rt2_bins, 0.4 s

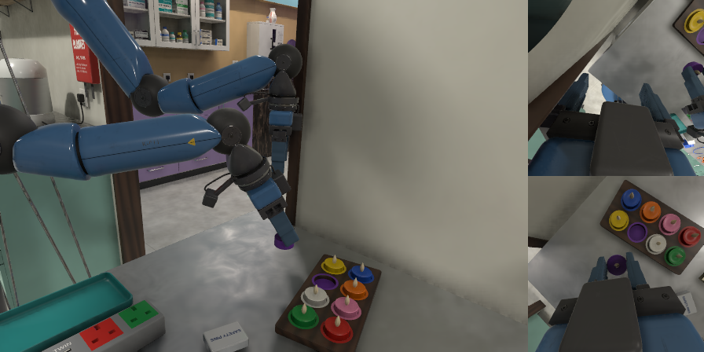R 632 8 893, 46 18 -87, 36 -93 0, 36. L 601 206 972, 0 0 -100, 0 -100 0, 94. Camera 651 -564 1197, -11 94 -32, 99 12 4

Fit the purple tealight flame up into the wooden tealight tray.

0 180 109 122 128 128 128 183 128 128 128 128 128 128 0
